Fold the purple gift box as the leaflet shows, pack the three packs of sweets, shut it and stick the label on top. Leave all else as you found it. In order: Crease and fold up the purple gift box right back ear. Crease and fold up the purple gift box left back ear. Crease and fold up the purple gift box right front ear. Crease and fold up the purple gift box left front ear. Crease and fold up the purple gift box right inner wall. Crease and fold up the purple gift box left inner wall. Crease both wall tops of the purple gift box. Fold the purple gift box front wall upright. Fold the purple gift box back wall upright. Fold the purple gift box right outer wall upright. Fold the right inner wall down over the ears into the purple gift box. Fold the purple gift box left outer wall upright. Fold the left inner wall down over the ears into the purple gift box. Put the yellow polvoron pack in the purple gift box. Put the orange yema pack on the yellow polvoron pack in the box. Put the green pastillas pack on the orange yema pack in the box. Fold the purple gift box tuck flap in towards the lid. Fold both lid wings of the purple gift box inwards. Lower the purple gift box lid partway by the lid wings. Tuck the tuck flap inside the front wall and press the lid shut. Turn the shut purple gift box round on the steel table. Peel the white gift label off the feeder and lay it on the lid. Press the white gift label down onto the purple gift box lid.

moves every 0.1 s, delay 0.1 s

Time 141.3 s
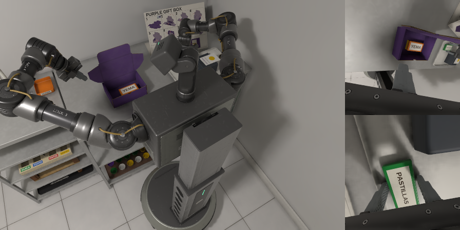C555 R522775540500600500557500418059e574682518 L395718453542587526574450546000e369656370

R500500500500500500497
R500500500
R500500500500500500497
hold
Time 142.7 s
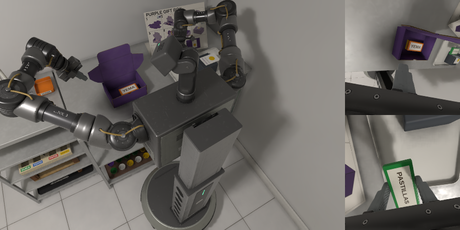C555 R511753530500600501555501417054e569665515 L396718452542587527574450546000e369657370

R450488457499503500500e455489494
R448495456500503500500e450486490
R447499456500503500500e447489488
R446501457e445497487
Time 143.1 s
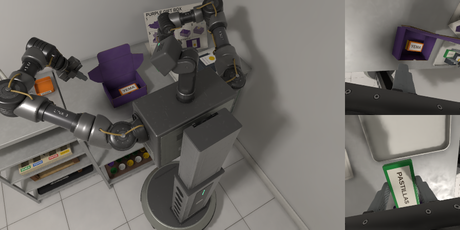C555 R491749512501600501552500415054e551659512 L396718453542587526574450546000e369657370

R443501461e444502484
R441502466e443504480
R439502469500501501500e442505475
R439501470e442506470
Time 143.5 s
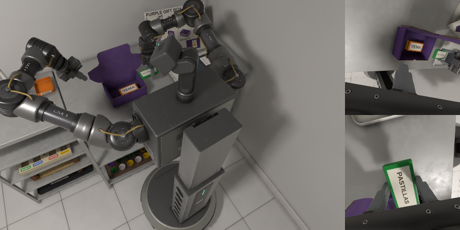C555 R468750496501600500551500414054e528659505 L395718453542587526574450546000e369657370

R440501472e445508467
R449500476e453507468
R462500482
R479500491
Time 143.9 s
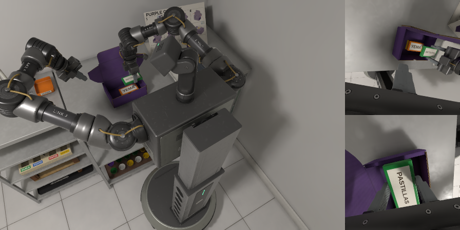C555 R446751484501600500550500414054e506661491 L395718452542587527574450546000e369657370

R493500497
hold
hold
hold
